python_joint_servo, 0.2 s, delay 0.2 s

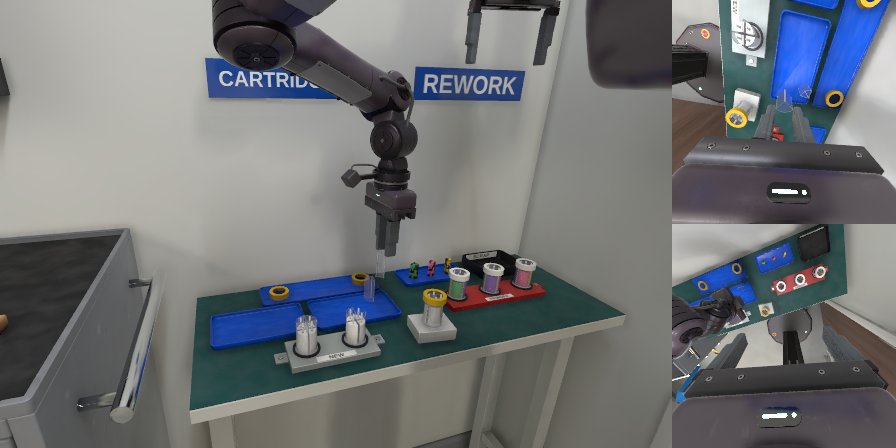R joints 153 -5 -137 100 -26 54 -160, 443 29 496, 0 0 -100, 0 -100 0, 110. L joints 61 45 -86 92 -74 -21 62, 441 214 150, -1 1 -100, 95 32 -1, 25. Torso joints 924. Base. Camera -216 367 439, 94 -8 -34, -8 -100 2
right.servo_j([2.677, -0.089, -2.385, 1.743, -0.445, 0.947, -2.786])
right.gripper.move(0.110)
left.servo_j([1.058, 0.790, -1.502, 1.613, -1.290, -0.366, 1.086])
left.gripper.move(0.025)
torso.move(0.924)
base.move(0.000, 0.000, 0.000)

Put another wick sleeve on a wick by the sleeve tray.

right.servo_j([2.676, -0.089, -2.385, 1.743, -0.445, 0.945, -2.785])
left.servo_j([1.095, 0.938, -1.585, 1.719, -1.303, -0.244, 1.555])
left.gripper.move(0.023)
